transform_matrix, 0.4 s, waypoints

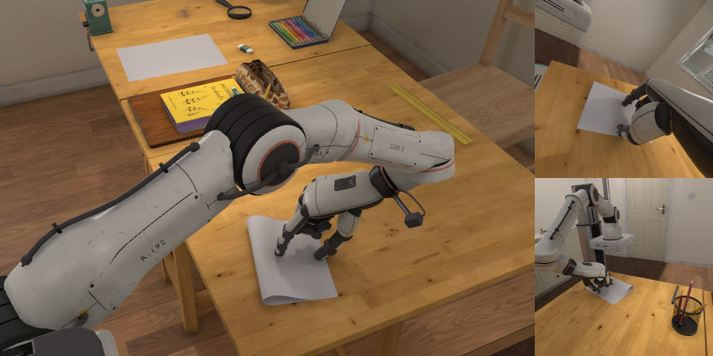R 280 -512 23, 5 19 -98, 51 84 19, 20, tips 19 56 176, 30 132 180, 9 62 106, -14 57 94, -31 56 85. Camera -390 -107 864, 70 -32 -64, -41 -91 0
matrix: -0.858 0.512 0.047 0.280 0.511 0.838 0.193 -0.512 0.060 0.190 -0.980 0.023; gripper: 0.020; thumb: 0.019 0.056 0.176; index: 0.030 0.132 0.180; middle: 0.009 0.062 0.106; ring: -0.014 0.057 0.094; little: -0.031 0.056 0.085

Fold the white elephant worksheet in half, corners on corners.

matrix: -0.858 0.512 0.045 0.281 0.512 0.842 0.169 -0.510 0.049 0.167 -0.985 0.019; gripper: 0.031; thumb: 0.018 0.055 0.174; index: 0.031 0.152 0.175; ring: -0.014 0.057 0.093; little: -0.030 0.056 0.085
